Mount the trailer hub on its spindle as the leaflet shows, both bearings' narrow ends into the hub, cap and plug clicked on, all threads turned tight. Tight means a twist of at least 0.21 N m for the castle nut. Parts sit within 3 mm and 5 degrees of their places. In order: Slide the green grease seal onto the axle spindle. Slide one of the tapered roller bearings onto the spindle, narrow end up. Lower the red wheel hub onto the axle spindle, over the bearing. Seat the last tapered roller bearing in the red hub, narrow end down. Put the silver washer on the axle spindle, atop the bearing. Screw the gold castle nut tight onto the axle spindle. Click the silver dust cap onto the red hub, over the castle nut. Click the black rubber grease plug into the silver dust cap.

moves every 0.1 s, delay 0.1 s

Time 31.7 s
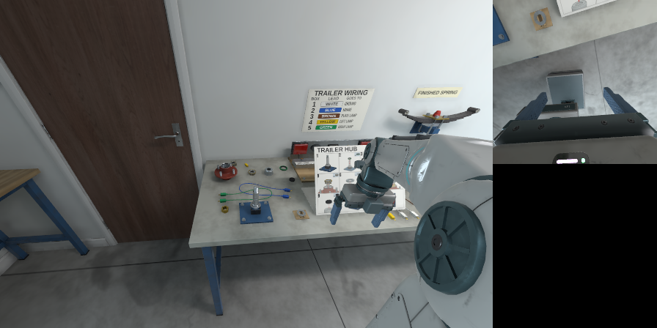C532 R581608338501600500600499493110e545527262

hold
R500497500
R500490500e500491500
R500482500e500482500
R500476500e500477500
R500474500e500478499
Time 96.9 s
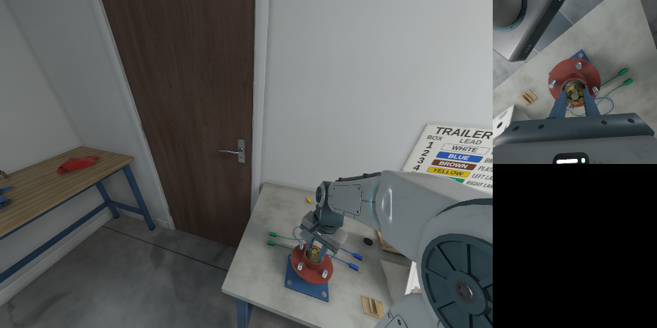C532 R555633331500600500432500574029e543527258

R500500500500537500500
R500500500500554500500
R500500500499559500500
R500500500499559500500
R500500500499559500500
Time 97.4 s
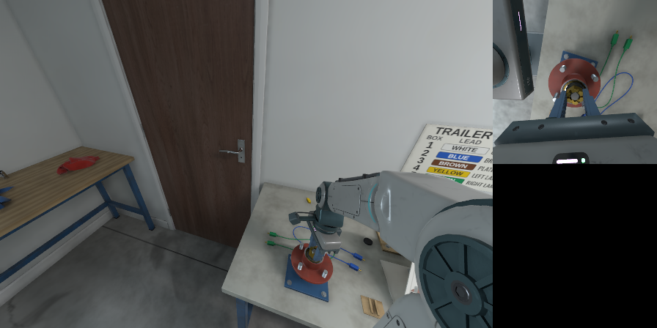C532 R555633331500600500504500600029e542527259

R500500500499560500500
R500499500499560500500
R500499500499560501500
R500499500499560501500
R500499500499560501500
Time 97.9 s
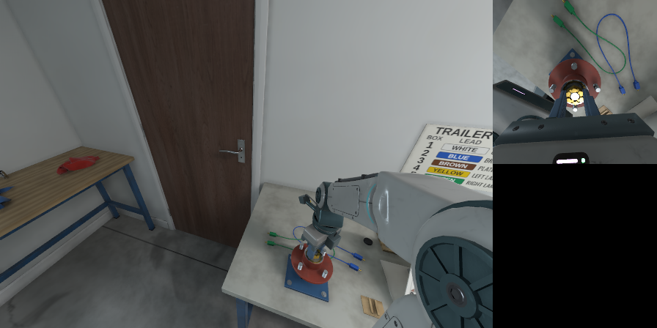C532 R555633330500600501590499543029e542527258

R500499501499559501500e495501502
R500499501499559501500
R500499501499560501500
R501499501500560501500
R501499501500560500500
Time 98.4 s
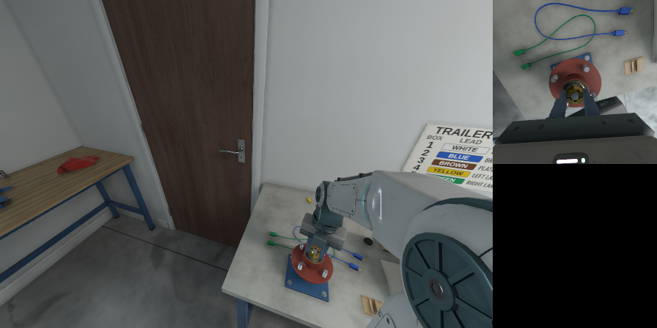C532 R555633331500600500580500440029e540527259

R501499500500560500500
R501499500500560501500
R501499500499560501500
R501499500499559500500
R501499500499560500500
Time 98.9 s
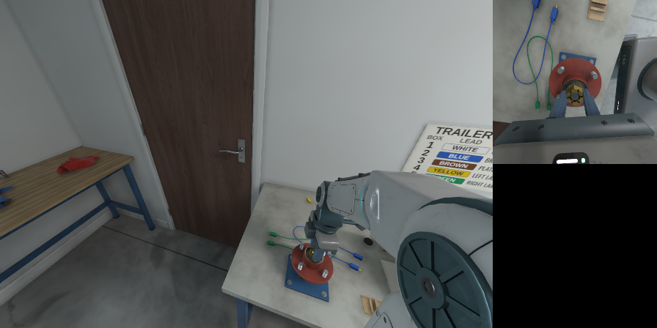C532 R555633331500600500483500401029e539527259

R501499500499560500500
R501499500499560500500
R501499500499560501500
R501499500499547501500
R501499500499523500500
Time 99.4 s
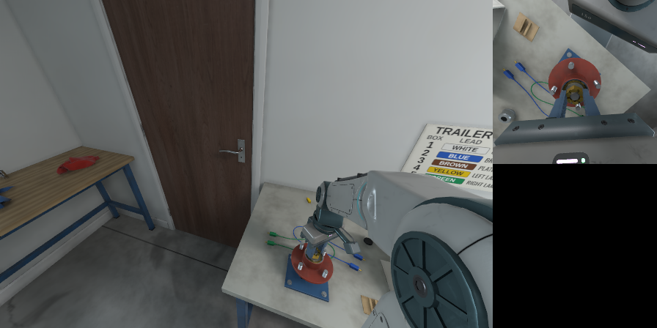C532 R556633331500600500405500468029e538527259

R500499500500506500500
hold
hold
R501499500500500500513
hold
hold
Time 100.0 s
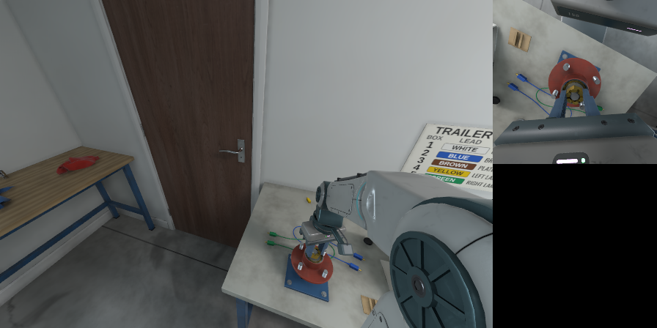C532 R555633331500600500402500479031e538527259

hold
R499500500500487500500
R500500500500464500500
R500500500500447500500
R500500500500441500500
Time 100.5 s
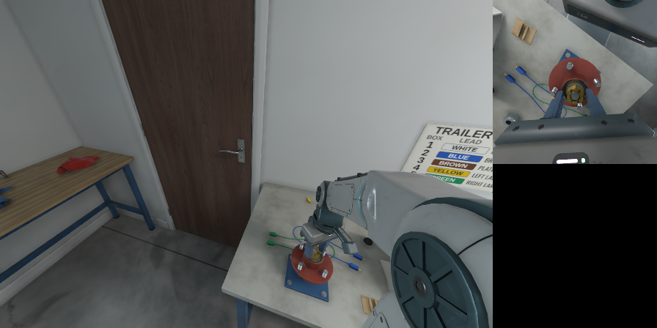C532 R556633331500600500410500457042e538527259

R500500500500440500500
R500500500500440500500
R500500500501440500500
R500500500501441500500
R500500499500441500500
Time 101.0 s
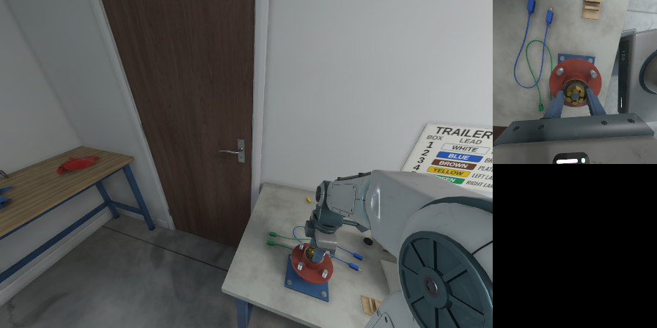C532 R555633331500600500497500400042e539527259

R500500500500440500500
R500500500500440500500
R500500500500441500500
R500500500500441500500
R500500500501440500500
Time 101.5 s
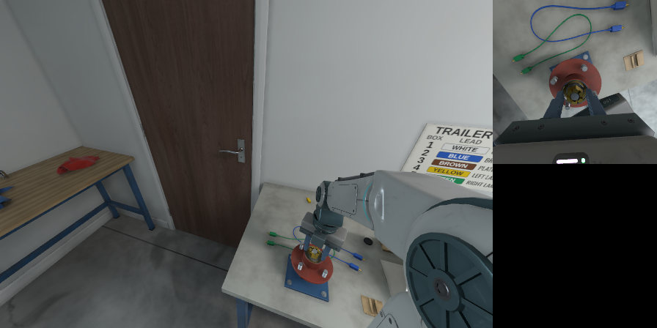C532 R555633331500600500587500451042e541527259

R500500500501440500500
R500500500500440500500
R501500500500441500500
R500500500501441500500
R500500500501440500500
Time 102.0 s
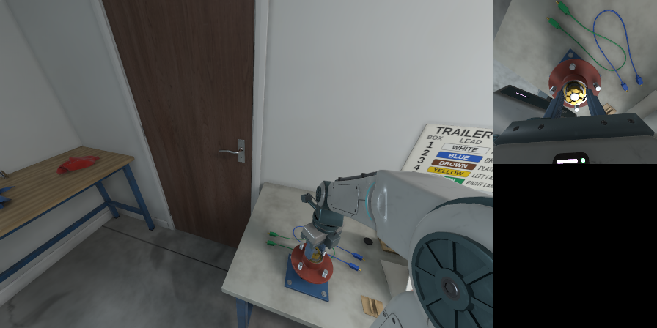C532 R555633331500600500584500554042e542527259

R500500500500440500500
R500500500500441500500
R500500500501441500500
R500500500501440500500
R501500500501440500500
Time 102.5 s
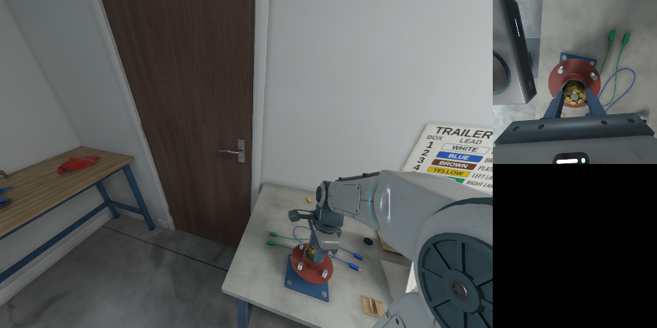C532 R555633331500600500491500600042e542527259

R500500500500453500500
R500500500500477500500
R500500500500494500460
R500500500500500500460
R500500500500500500461
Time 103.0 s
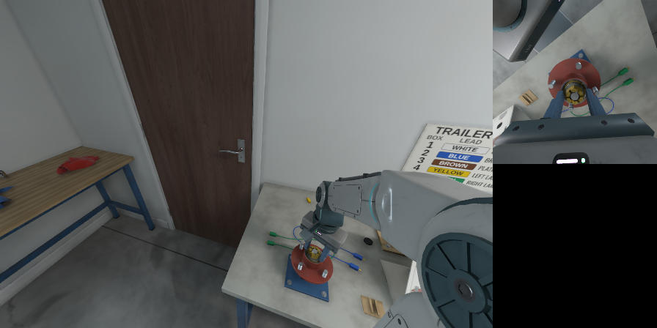C532 R555633331500600500432500574039e543527259

hold
R500500500500513500500
R500500500500537500500
R500500500500554500500
R500500500500559500500
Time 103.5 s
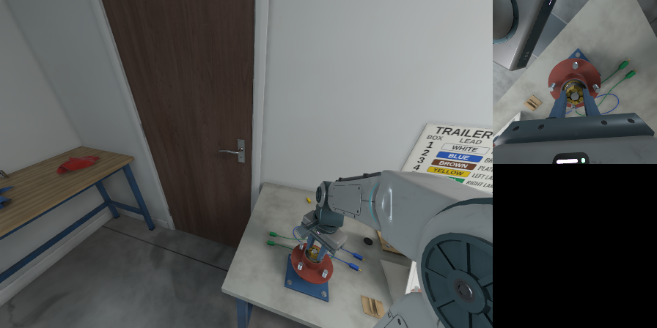C532 R555633331500600500452500588029e543527259

R500500500499559500500
R500500500499559500500
R500500500499560500500
R500500500499560500500
R500500500499560500500
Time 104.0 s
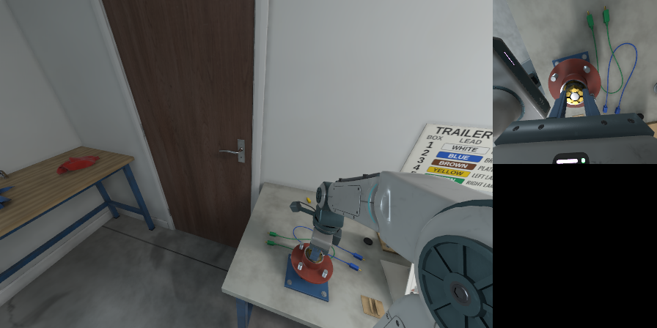C532 R556633331500600501555499584029e542527258

R500500501499559500500e495499503
R500500501499559501500
R500499501499560501500
R500499501499560501500
R500499501499560501500
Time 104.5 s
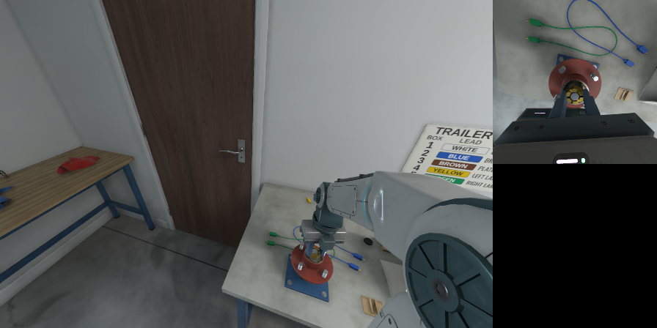C532 R555634330501600500600499490029e540527259

R501499501500560501500
R501499501500560501500
R501499501500560501500
R501499501500560500500
R501499500499559500500
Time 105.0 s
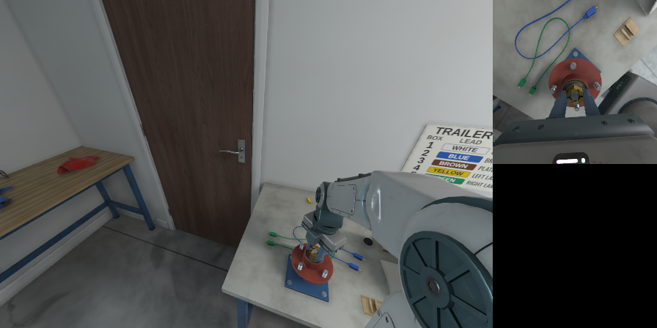C532 R555634330500600500537500407029e540527259

R501499500499559501500
R501499500499560501500
R501499500499560500500
R501499500499560500500
R501499500499560500500
